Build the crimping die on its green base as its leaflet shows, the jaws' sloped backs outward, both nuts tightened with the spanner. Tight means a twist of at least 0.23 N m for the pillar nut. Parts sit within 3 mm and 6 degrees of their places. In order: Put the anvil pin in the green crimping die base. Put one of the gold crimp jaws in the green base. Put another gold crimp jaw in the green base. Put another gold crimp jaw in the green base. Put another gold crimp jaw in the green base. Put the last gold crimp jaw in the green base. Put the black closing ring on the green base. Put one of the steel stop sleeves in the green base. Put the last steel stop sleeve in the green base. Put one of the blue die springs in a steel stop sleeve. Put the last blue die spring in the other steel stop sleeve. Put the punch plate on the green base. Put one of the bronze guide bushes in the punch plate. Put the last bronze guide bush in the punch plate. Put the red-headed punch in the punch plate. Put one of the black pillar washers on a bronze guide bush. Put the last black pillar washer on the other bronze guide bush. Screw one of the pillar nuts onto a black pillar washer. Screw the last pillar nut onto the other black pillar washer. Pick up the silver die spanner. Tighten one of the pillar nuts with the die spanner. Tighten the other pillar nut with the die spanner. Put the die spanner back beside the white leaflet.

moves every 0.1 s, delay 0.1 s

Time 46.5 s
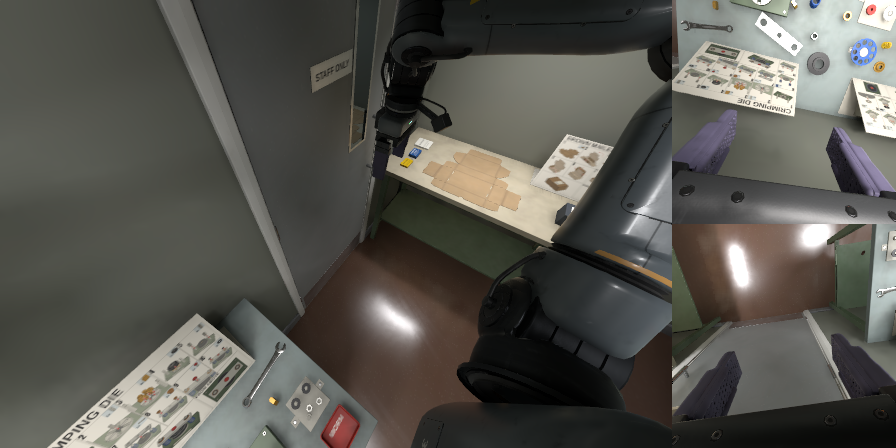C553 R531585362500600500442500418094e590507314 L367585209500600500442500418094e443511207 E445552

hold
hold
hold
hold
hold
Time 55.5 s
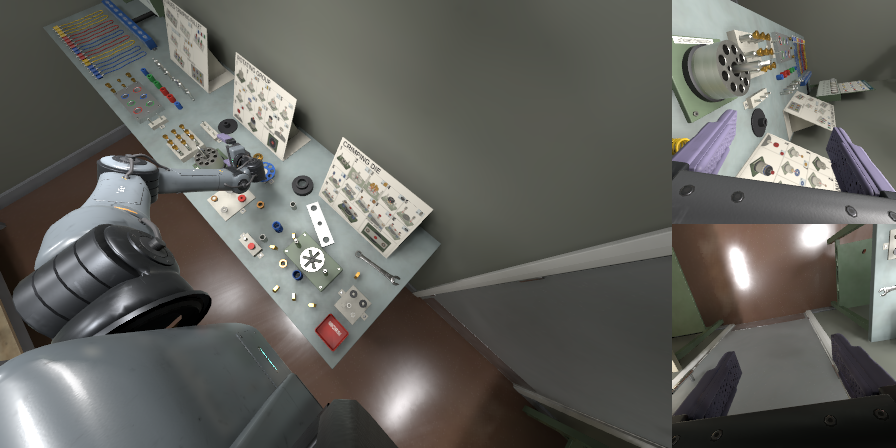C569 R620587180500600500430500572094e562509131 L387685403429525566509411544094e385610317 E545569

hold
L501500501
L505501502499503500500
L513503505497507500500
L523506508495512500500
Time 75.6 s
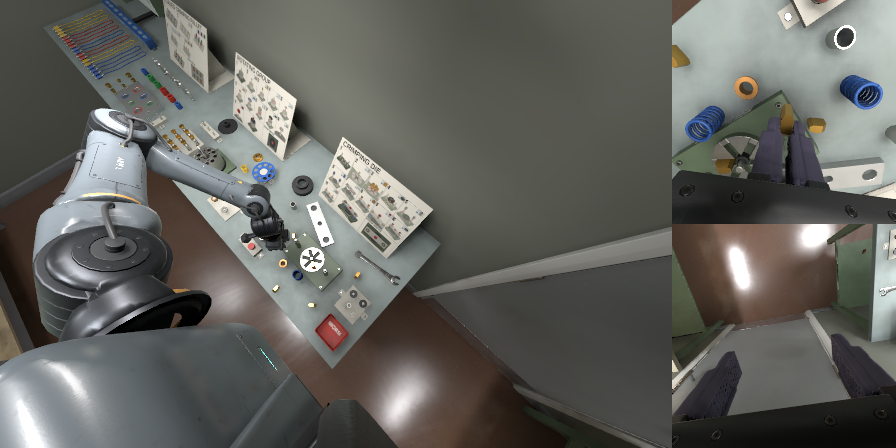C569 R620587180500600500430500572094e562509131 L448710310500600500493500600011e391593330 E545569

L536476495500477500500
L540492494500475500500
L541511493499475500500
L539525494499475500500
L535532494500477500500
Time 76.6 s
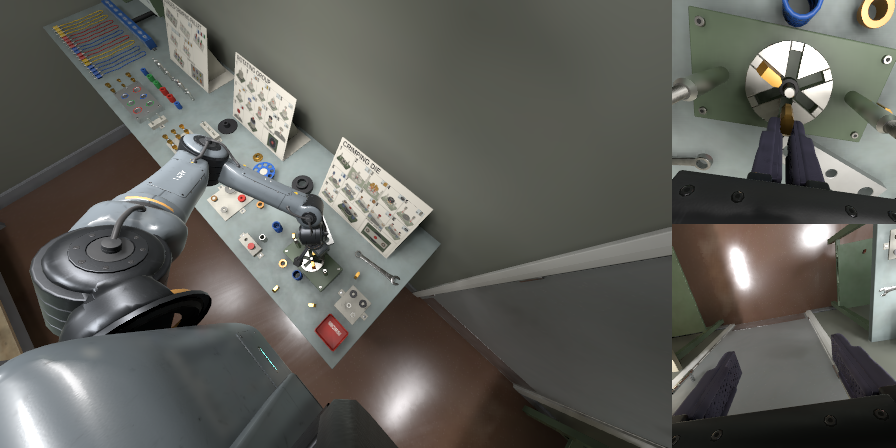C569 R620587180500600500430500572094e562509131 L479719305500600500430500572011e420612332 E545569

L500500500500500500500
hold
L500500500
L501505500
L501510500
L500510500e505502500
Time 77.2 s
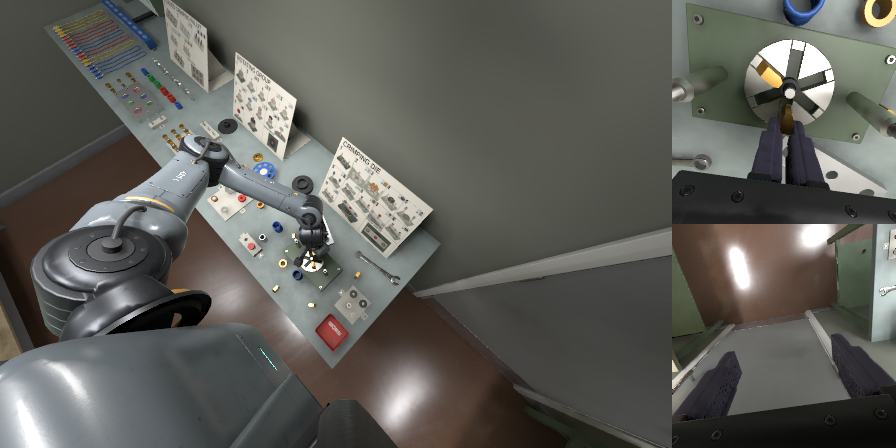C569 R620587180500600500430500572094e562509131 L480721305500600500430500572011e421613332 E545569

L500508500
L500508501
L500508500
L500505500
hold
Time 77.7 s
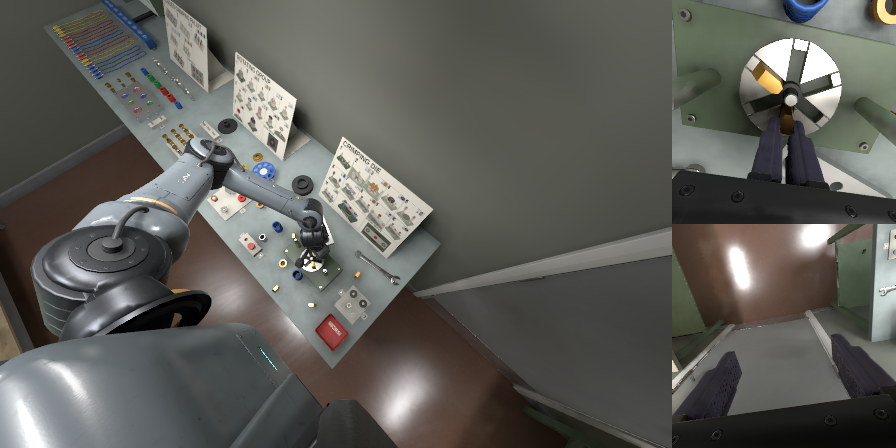C569 R620587180500600500430500572094e562509131 L480726305500600500430500572011e422614331 E545569

hold
L500500500500500500510
L500500500500500500507
hold
hold
L500499500
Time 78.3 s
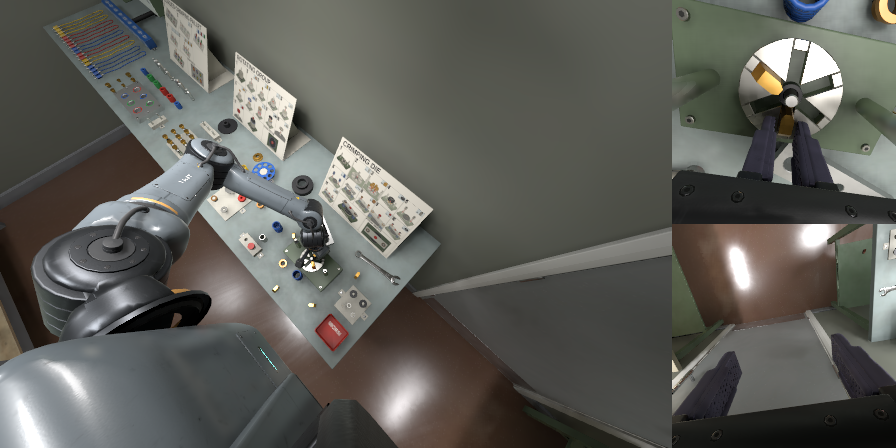C569 R620587180500600500430500572094e562509131 L480726305500600500430500572018e422615331 E545569

L500490500
L500480498500501500500
L499470488500507500500
L498463476500513500504
L499461467500517500500
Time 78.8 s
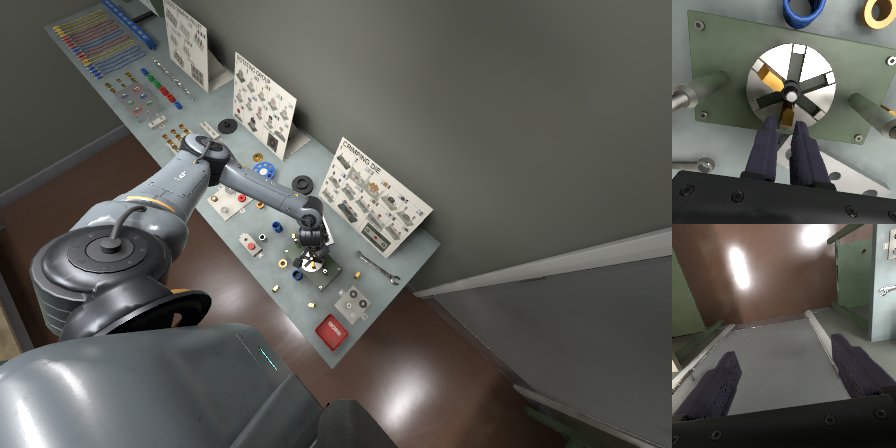C569 R620587180500600500430500572094e562509131 L480718302500600500434500575018e421612332 E545569

L498466462500520501505
L498484456500524501500e524507499
L498505451500526500500
L498518449500526500500
L497523450500526501500
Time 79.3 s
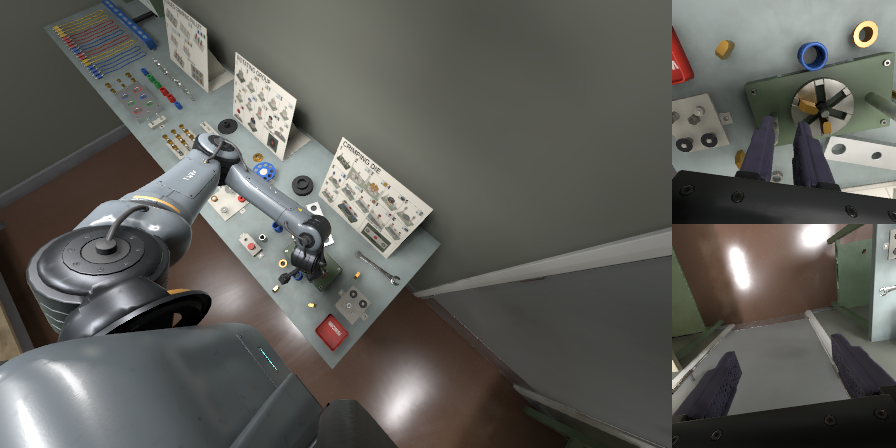C569 R620587180500600500430500572094e562509131 L478706280501600500469500595023e429614332 E545569

L497524453500526500500
L497524456500524500500e525523479
L498521468500517500500
L500517482500509500500
L499509493500504500500
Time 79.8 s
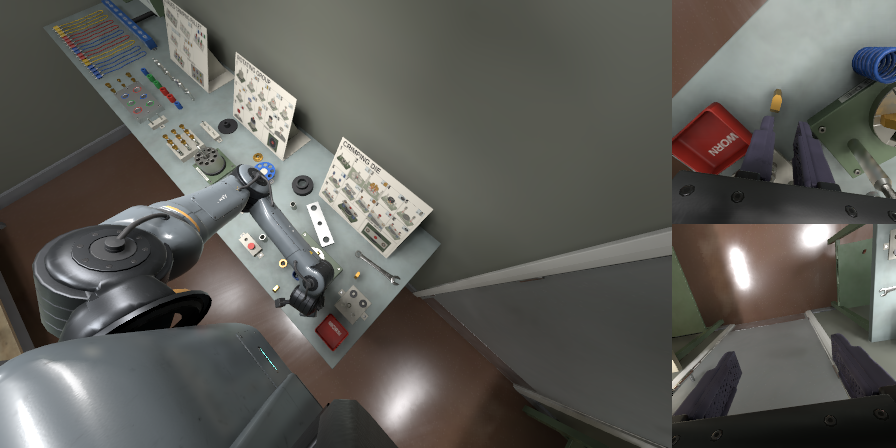C569 R620587180500600500430500572094e562509131 L477719256500600500512500599023e442627321 E545569

hold
L500500501
hold
L500500500
L501501500
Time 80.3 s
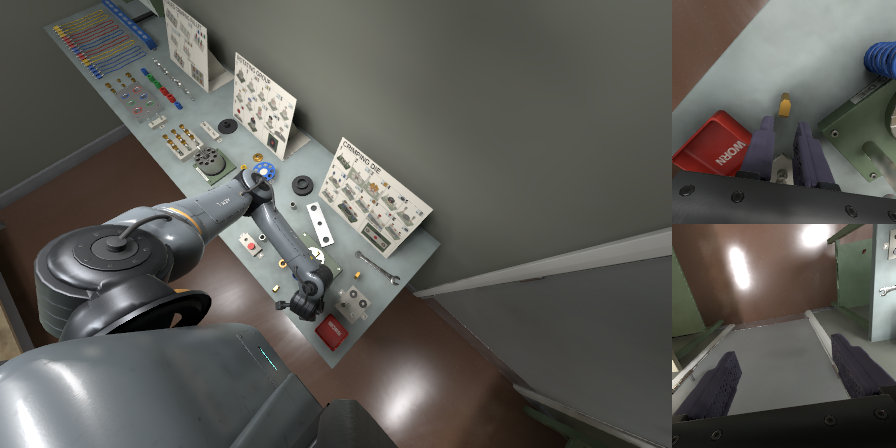C569 R620587180500600500430500572094e562509131 L476721255500600500516500599023e443629320 E545569

L500507500
L499514500
L499518499
L500519499
L500516500
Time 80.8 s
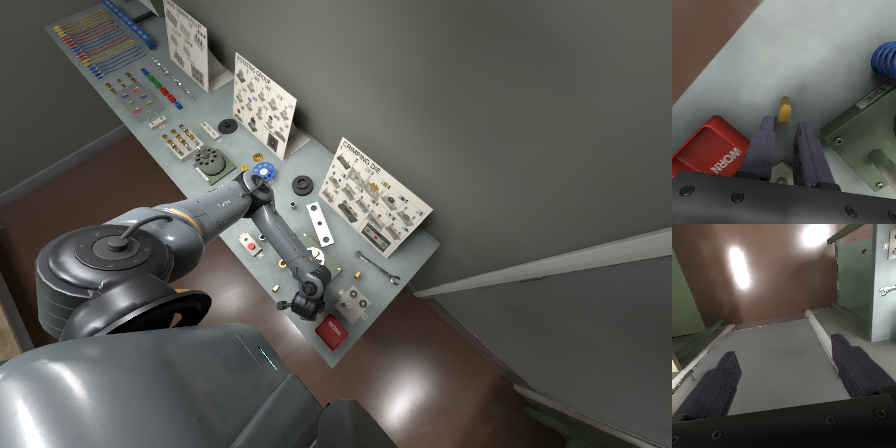C569 R620587180500600500430500572094e562509131 L476727255500600500516500599023e442630319 E545569

L500511500
L500506500
L500503500
hold
hold
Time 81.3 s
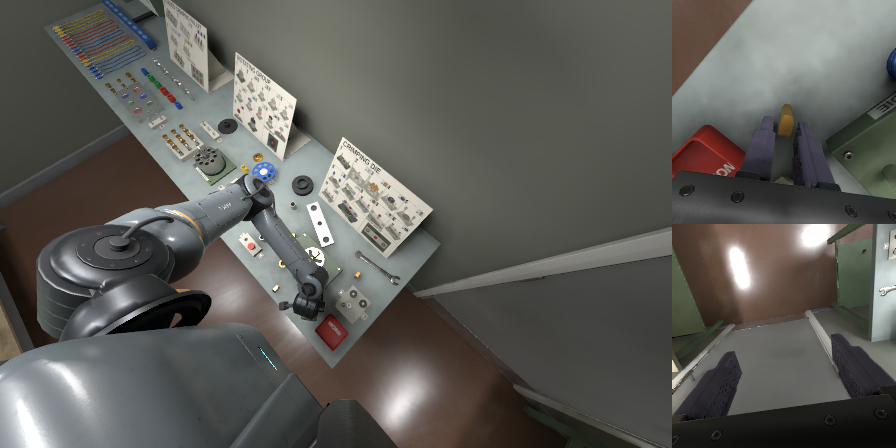C569 R620587180500600500430500572094e562509131 L476732255500600500516500599023e442631318 E545569

L500500500500500500477
hold
hold
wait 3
L500499500
L500491502e502496504
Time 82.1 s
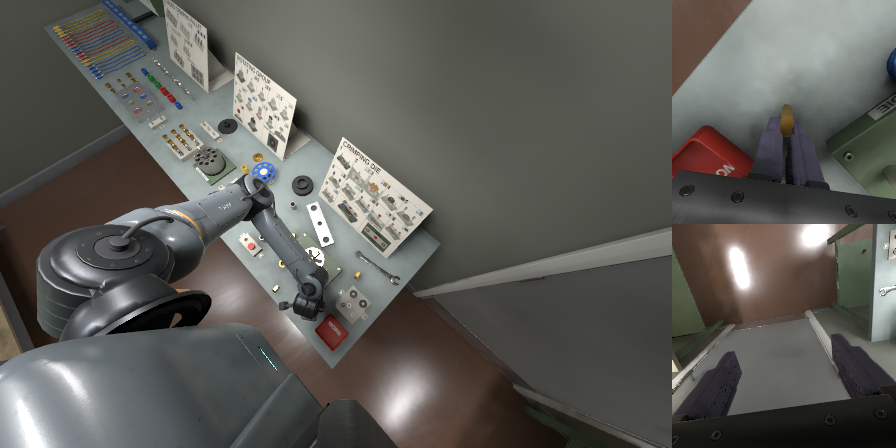C569 R620587180500600500430500572094e562509131 L476732255500600500516500599011e442631318 E545569

L501482506
L503474518500501500500
L503468528500503501500
L504464535500503501500
L504465537500503500500e491470524
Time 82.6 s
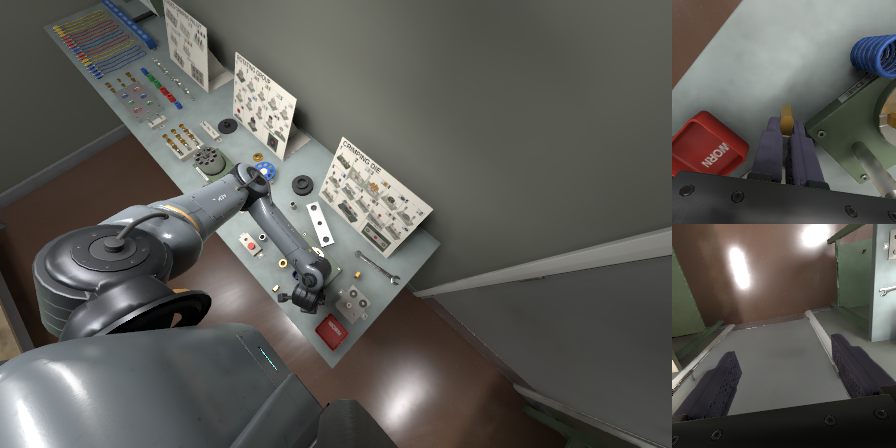C569 R620587180500600500430500572094e562509131 L477721262500600500518500598011e440625324 E545569

L504466539500503500500
L505469540500503500500
L505483542500503501500
L505501543500504501500
L505521536500503500500
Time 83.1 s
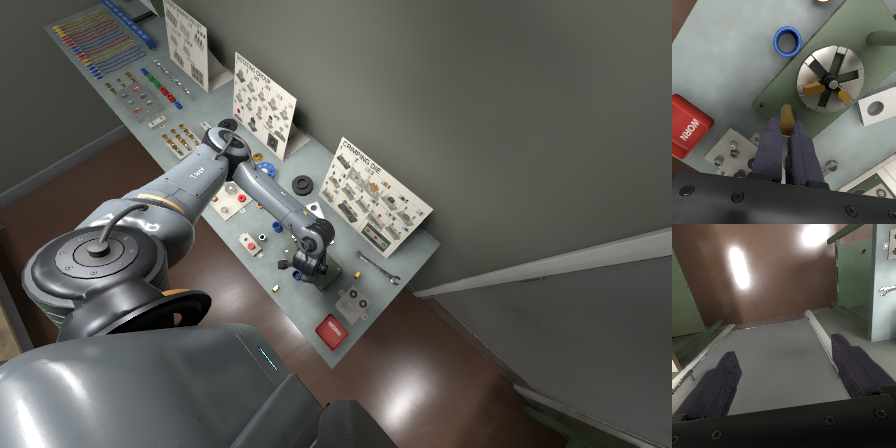C569 R620587180500600500430500572094e562509131 L480705283500600500524500597011e433609335 E545569

L503534527500502499500
L501532514e499507496
L501523506
L501511502
L499503500
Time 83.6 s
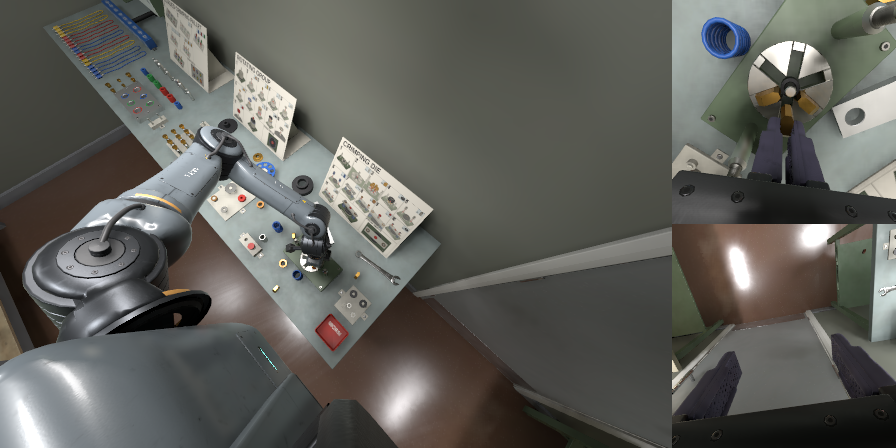C569 R620587180500600500430500572094e562509131 L482718296500600500527500596011e430610334 E545569

L499500500501500500500
L500500500
hold
L500501500
L501505500
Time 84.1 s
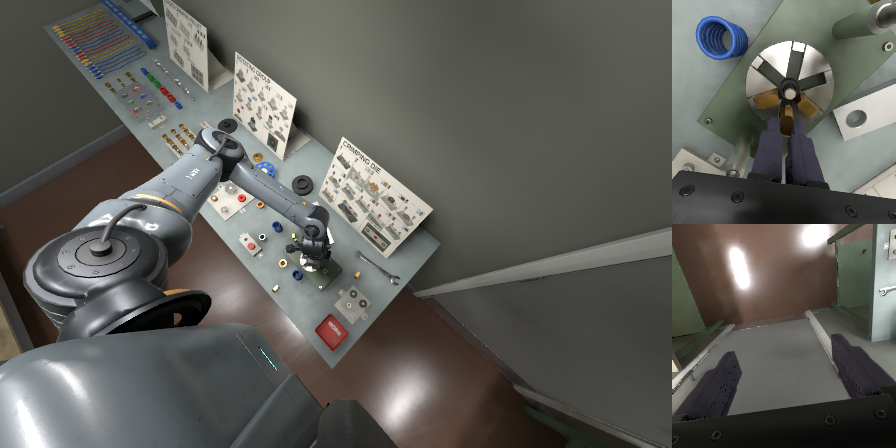C569 R620587180500600500430500572094e562509131 L482719296500600500527500596011e429610334 E545569

L500510500500501500500
L500510499
L500509499
L500509500
L500508500
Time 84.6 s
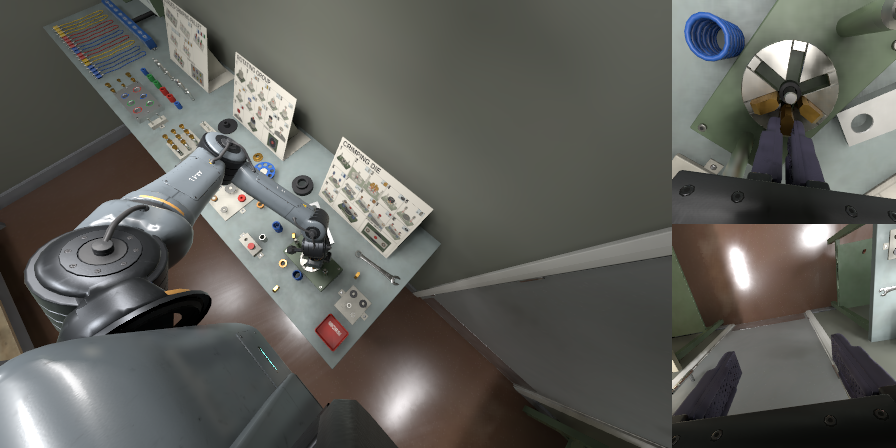C569 R620587180500600500430500572094e562509131 L482724296500600500528500596011e430612333 E545569

L500505500
L500501500
hold
hold
L500500500500500500510
L500500500500500500507
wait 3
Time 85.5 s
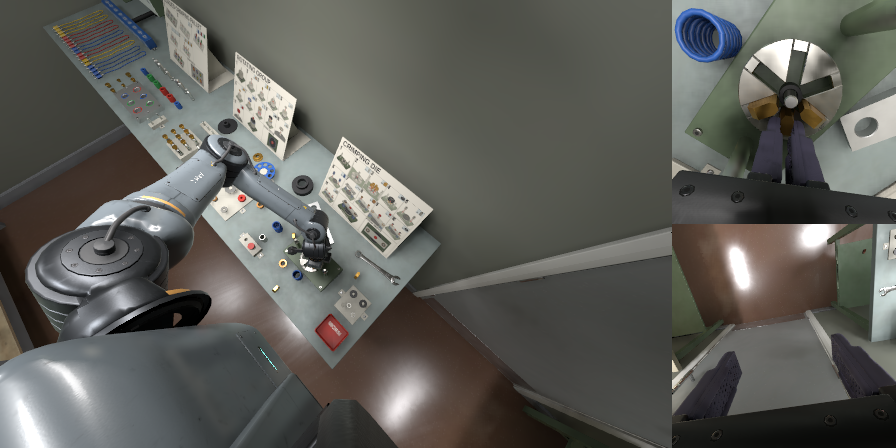C569 R620587180500600500430500572094e562509131 L482726296500600500528500596011e431613332 E545569

hold
L500495500
L500487500
L495477506500505500500
L487469515500515500500
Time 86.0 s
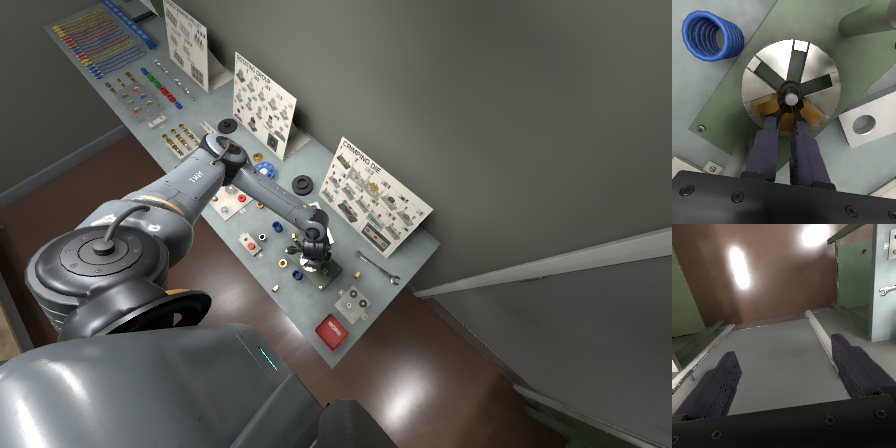C569 R620587180500600500430500572094e562509131 L482723296500600500528500596018e430612333 E545569

L478466523500524501504
L473468528500529501500e469465510
L471473531499533500506e464464506
L470479533500535500500
L469492532500535500500
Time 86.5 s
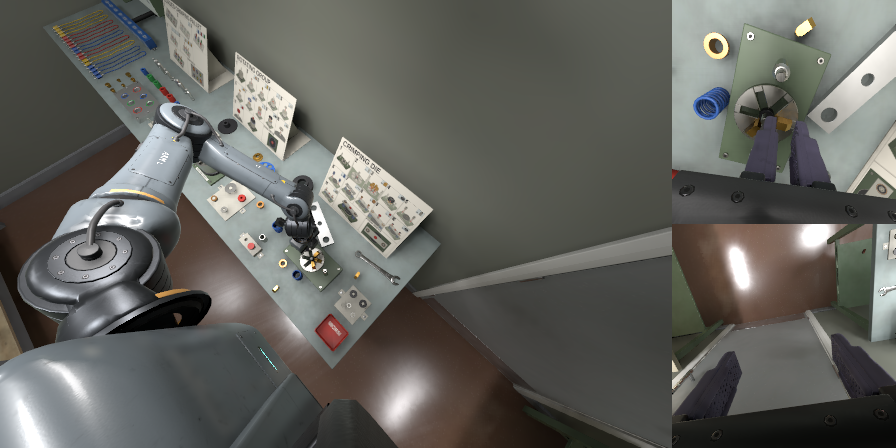C569 R620587180500600500430500572094e562509131 L470706309500600500568500574018e415596338 E545569

L469509531500535501500
L473524529500532500500
L478534525500526500500
L483535518500519500500
L490527510500512500500
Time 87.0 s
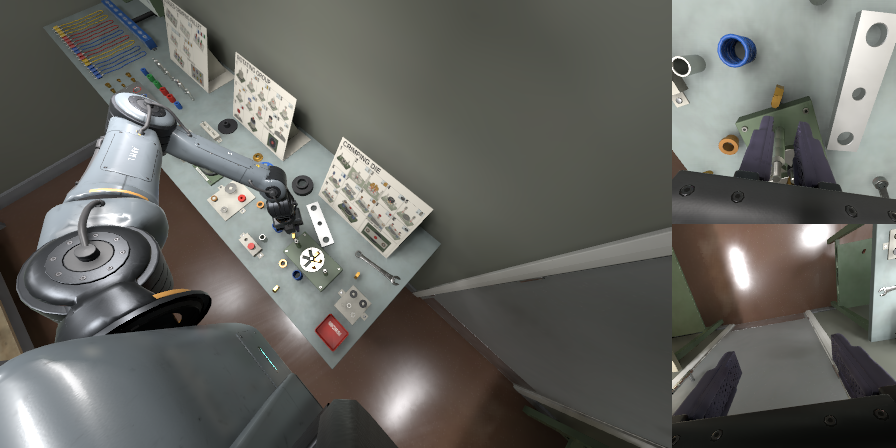C569 R620587180500600500430500572094e562509131 L455713325500600500597500522024e403591336 E545569

L495516505501506500500
L499506502
hold
hold
L500507500
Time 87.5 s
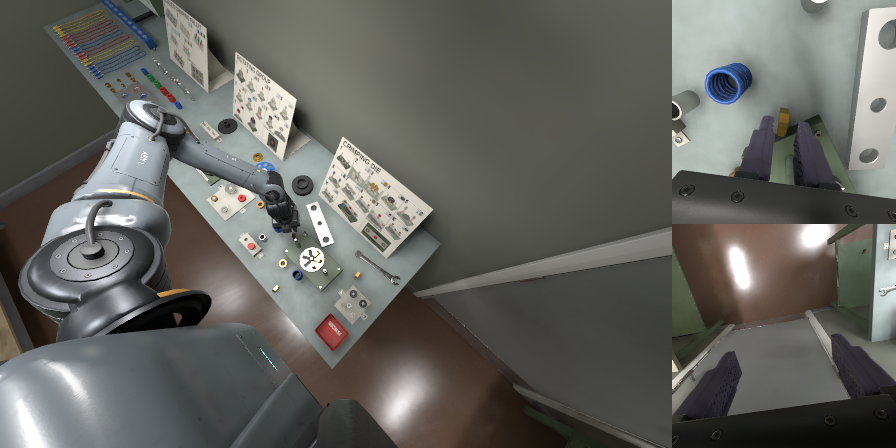C569 R620587180500600500430500572094e562509131 L452721328500600500599500511024e404594336 E545569

L501514500e509507501
L501518500e512509501
L501519501e511510500
L499517500
L499512499
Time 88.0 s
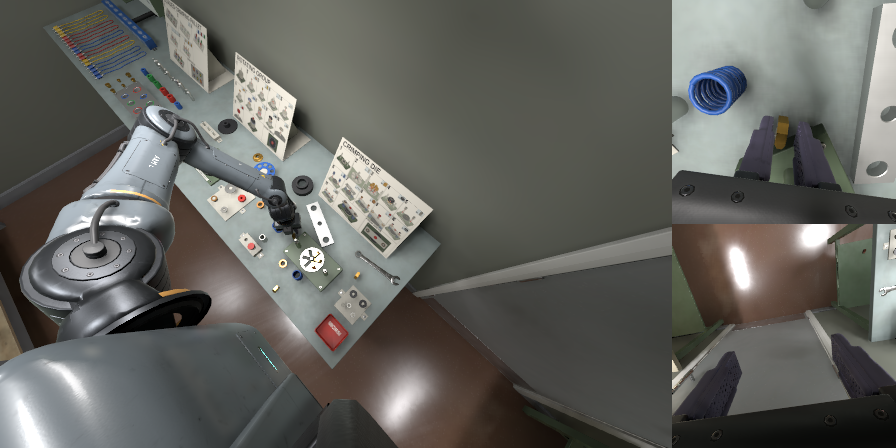C569 R620587180500600500430500572094e562509131 L453729329500600500599500511024e409598336 E545569

L500506500
L500503500
hold
hold
L500500500500500500476
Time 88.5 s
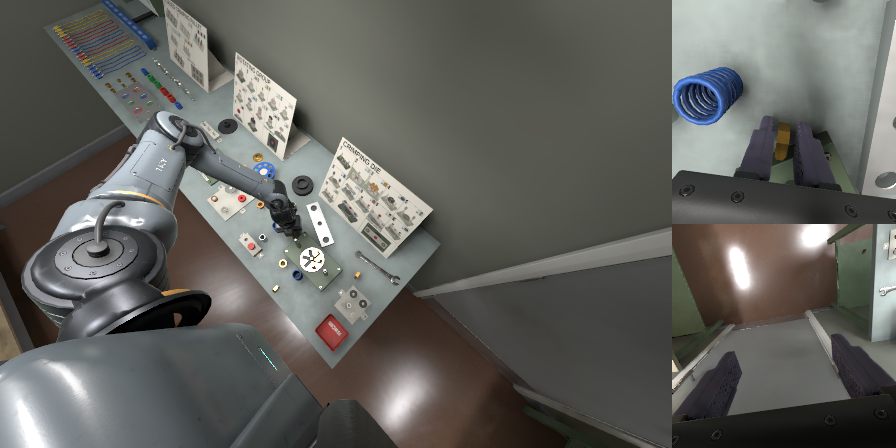C569 R620587180500600500430500572094e562509131 L453732328500600500599500511024e410600335 E545569

hold
hold
hold
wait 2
L500498500
L500490500
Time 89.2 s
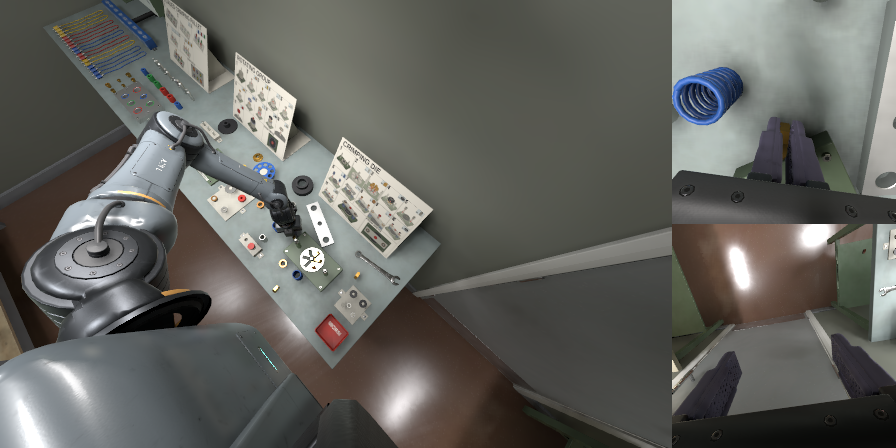C569 R620587180500600500430500572094e562509131 L453732328500600500599500511011e410600335 E545569

L501480500
L502468499
L504457496500499500500
L507451492499498500500
L511452488499498500500
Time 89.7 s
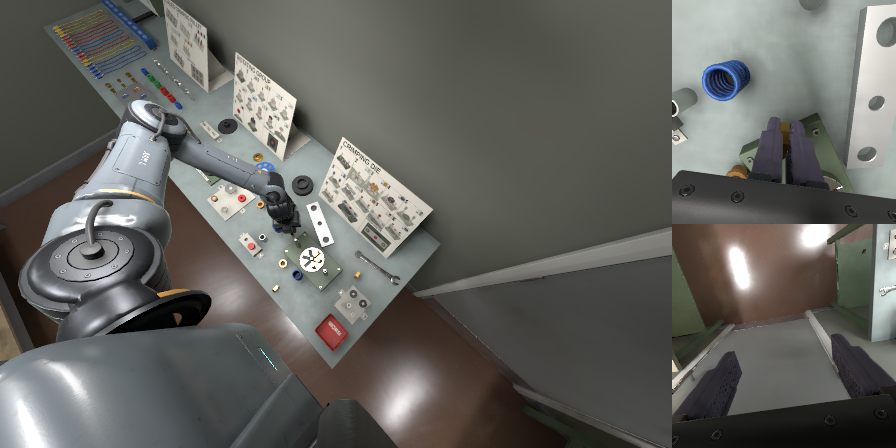C569 R620587180500600500430500572094e562509131 L453719327500600500599500511011e403593336 E545569

L517458482500497500500e500486503
L522470477500495501500
L525495473500494501500
L526520472500495500500
L523536474499496500500
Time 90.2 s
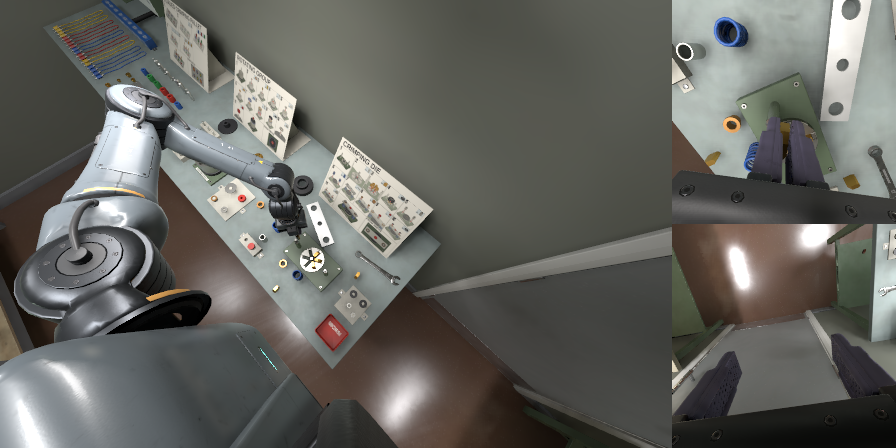C569 R620587180500600500430500572094e562509131 L463701317500600500598500519011e406588338 E545569

L518539480499496500500
L510532489
L504522496
L501511499
hold
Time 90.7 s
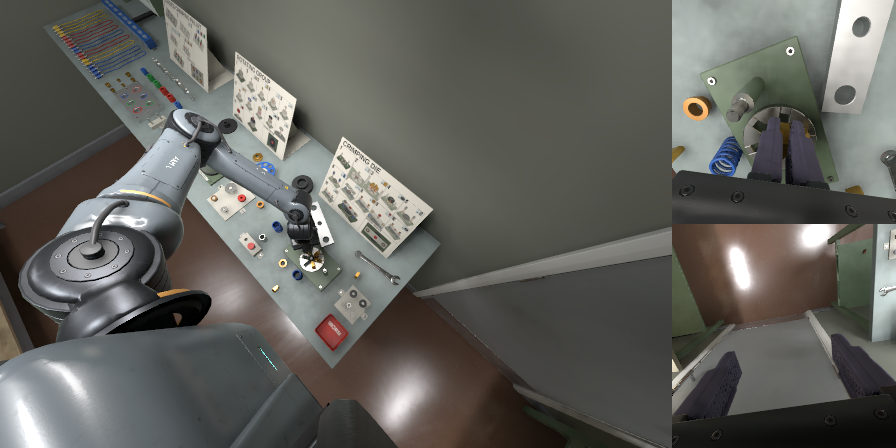C569 R620587180500600500430500572094e562509131 L471719308499600500597501524011e420601337 E545569

hold
hold
L501505501500499500500
L501511501e506504499
L500511500e506504499
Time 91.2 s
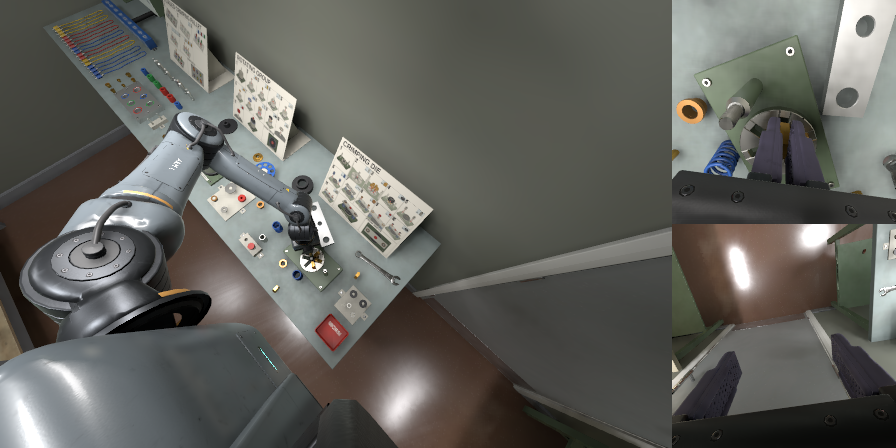C569 R620587180500600500430500572094e562509131 L471721308500600500597500525011e421602337 E545569

L500508500
L500508500
L500508500
L500505500
hold
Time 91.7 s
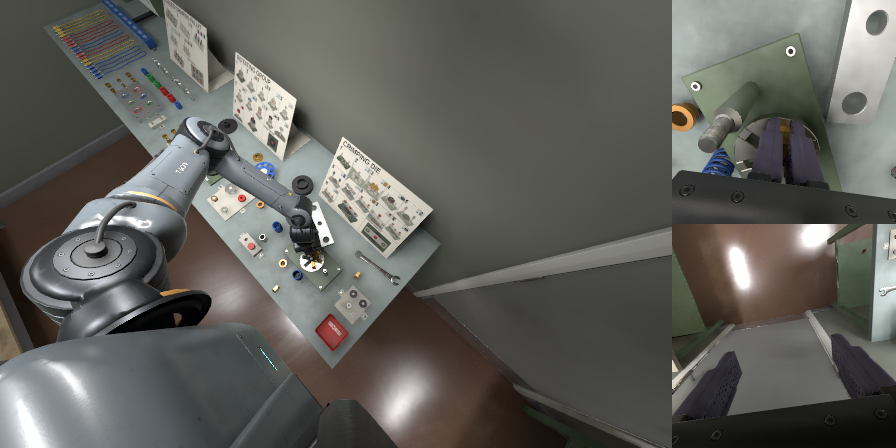C569 R620587180500600500430500572094e562509131 L471726308500600500597500525011e423605336 E545569

L500500500
hold
L500500500500500500510
L500500500500500500507
hold
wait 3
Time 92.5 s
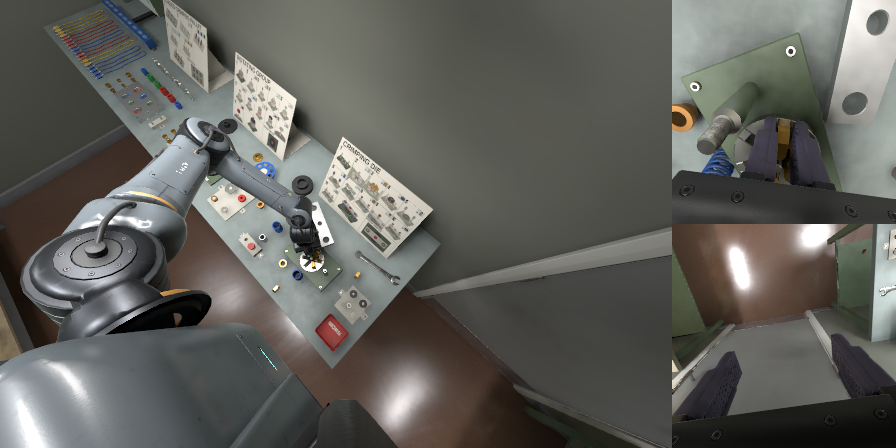C569 R620587180500600500430500572094e562509131 L471726308500600500597500525018e423605336 E545569

L500499500
L500492500
L503484499500501500500
L514483493500508500500
L527486484500515500503
L537492478500520500500
